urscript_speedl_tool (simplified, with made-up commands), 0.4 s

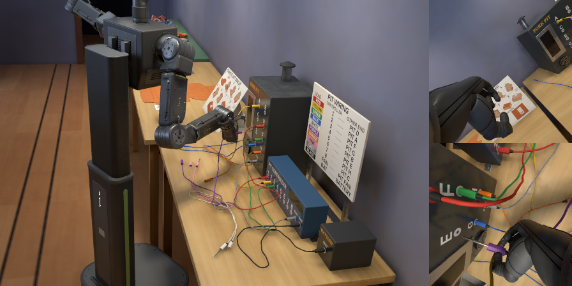R 146 828 1911, 32 24 92, 6 96 -27, 3, tips 14 27 91, 16 47 92, 5 38 52, -9 36 47, -19 35 42. L -216 641 2287, 33 94 7, -92 34 -21, 13, tips 14 -22 90, 14 -58 92, 5 -37 62, -8 -34 55, -18 -33 50. Base. Camera 994, 2 42 91, 100 -5 0

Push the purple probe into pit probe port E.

right: speedl(in_tool([0.019, 0.003, 0.012, -0.12, -0.18, 0.19]), a=5)
right: rq_move(255)
right: set_thumb([0.000, 0.000, 0.000])
right: set_index([0.000, 0.000, 0.000])
right: set_middle([0.000, 0.000, 0.000])
right: set_ring([0.000, 0.000, 0.000])
right: set_little([0.000, 0.000, 0.000])
left: speedl(in_tool([0.000, 0.000, 0.000, 0.00, 0.00, 0.00]), a=5)
left: rq_move(213)
left: set_thumb([0.000, 0.000, 0.000])
left: set_index([0.000, 0.000, 0.000])
left: set_middle([0.000, 0.000, 0.000])
left: set_ring([0.000, 0.000, 0.000])
left: set_little([0.000, 0.000, 0.000])
set_base([0.000, 0.000, 0.000])
